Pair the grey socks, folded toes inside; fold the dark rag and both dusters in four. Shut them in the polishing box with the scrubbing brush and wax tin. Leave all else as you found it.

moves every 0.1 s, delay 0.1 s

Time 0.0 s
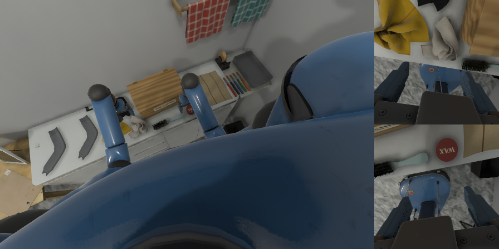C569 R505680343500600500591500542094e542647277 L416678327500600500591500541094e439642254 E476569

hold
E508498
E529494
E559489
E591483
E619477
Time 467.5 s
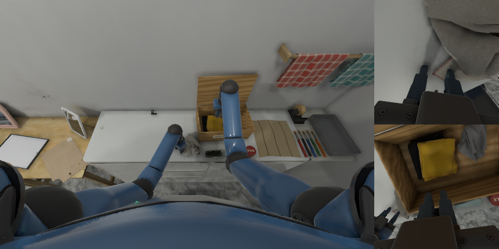C558 R548667370500600509600501497014e553638290 L490718337506600495575493434032e457648266 E500558

hold
hold
L500501500500500500496
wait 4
L500501500500500500496
hold
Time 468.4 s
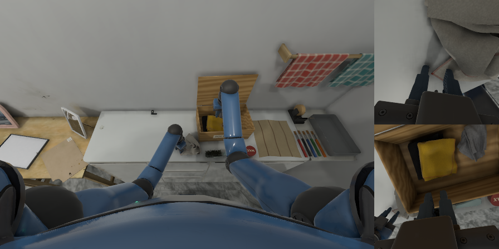C558 R548667370500600509600501497014e553638290 L490718337505600495575493434024e457648266 E500558

L500501500500500500496
hold
L500501500500500500496
L500502500
L500502500500500500496
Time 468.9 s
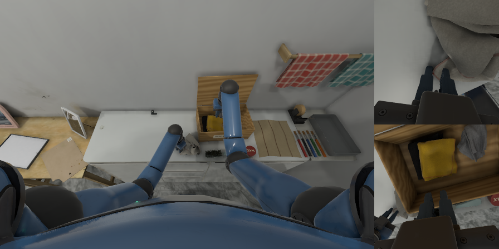C558 R548667370500600509600501497014e553638291 L490718337505600495575493434016e457648266 E500558

hold
L500501499500500500497
hold
L500501500500500500497
L500502500
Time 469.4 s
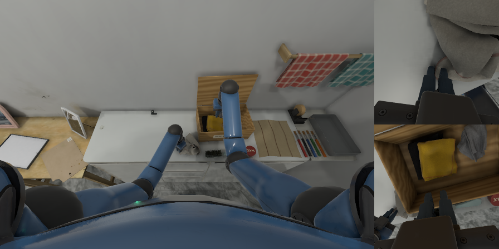C558 R548667370500600509600501497014e553638290 L490718337505600496575493434004e457648266 E500558

L500502499500500500497
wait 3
L499501499
L499501499500500500505
hold
L500502500
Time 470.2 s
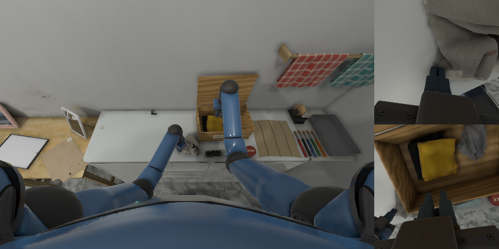C558 R548667370500600509600501497014e553638290 L490718337506600496575493434001e457648266 E500558

hold
hold
hold
L500501499
hold
hold
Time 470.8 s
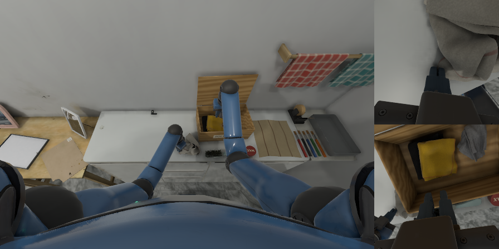C558 R548667370500600509600501497014e553638291 L490718337506600496575493434002e457648266 E500558

L499500500
R498499497501498500500 L498496500501500501500
R496499495503496499500 L497491501503499503500
R494499492503496499500 L496482503505499504500
R493499490503495499500 L494473504506498503500
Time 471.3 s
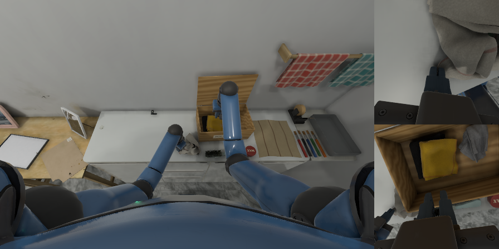C558 R547667368500599511600500501014e553639288 L489715337503600499575497434002e457648264 E500558

R492499490503493499500 L493470504506496501500
R492499491503491499500 L493471504506493499500
R493500491502490499500 L493471505506493498500
R493500492502491499500 L493472504505494498500
R493499492502492499500 L493472504505494498500
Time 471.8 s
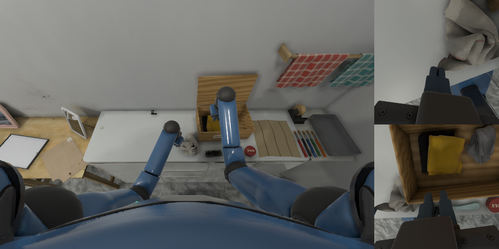C558 R543667363500599516599498516014e552642282 L485699339503599511581504442002e455649260 E500558

R493499492501493499500 L493471505505494498500
R493500492501493500500 L493471504504494498500
R492500492502493500500 L492472504504494498500
R491500492502492499500 L492472505506494497500
R491500491501491499500 L492471505508494496500
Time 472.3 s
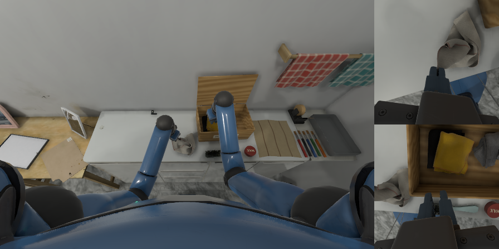C558 R539667359498598519595496530014e551644277 L481683342505598520588505452002e453649258 E500558

R491500491501490499500 L491471505508494496500
R491500491502490499500 L490471506508494496500
R491500492502490499500 L491471506508494497500
R491500492501491498500 L491472506507493497500
R490500491501491498500 L490472506507494496500
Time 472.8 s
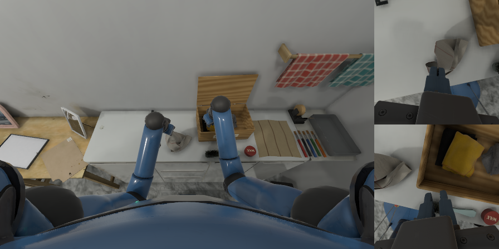C558 R534667354497598522588492547014e550646272 L476667345509593536593505464002e452650256 E500558

R490501491501491499500 L489472506507494496500
R490500492502491499500 L489472505507494497500
R490500492502492499500 L490472505507495497500
R492500493501494500500 L492478504506496497500
R495500495500495500500 L495485503504497498500
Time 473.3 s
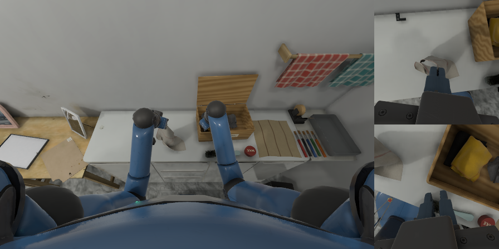C558 R528667350496597524579489560014e550647268 L471652348511587548597502474002e451650257 E500558

L497492502
hold
hold
R500500500
hold
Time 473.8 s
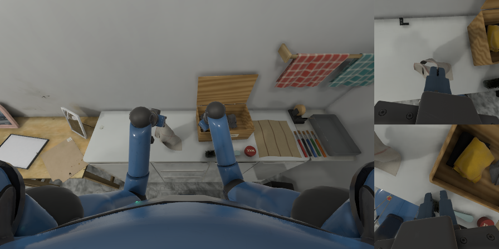C558 R527667349495597524577489563014e550647267 L470649349511586551597502476002e451650258 E500558

hold
hold
hold
hold
hold
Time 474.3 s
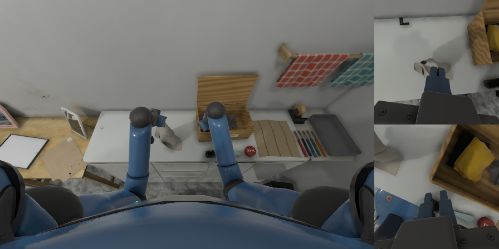C558 R527667349495597524577489563014e550647267 L470649349511586551597502476002e451650258 E500558

hold
L497503499499502500500
L494507499499504501500
L489511500498506501500
L485514500497508501500
L484516500497509501500
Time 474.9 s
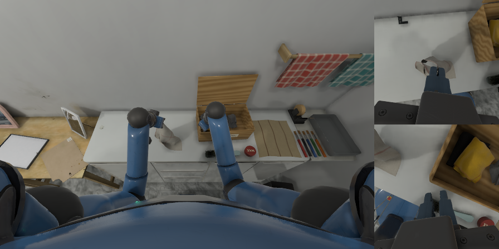C558 R527667349495597524577489563014e550647267 L467652348513587548595502470002e450650257 E500558

L484516500497510501500
L483515499496509501500
L483515499496508501500
L483515499497508501500
L483515499497508501500
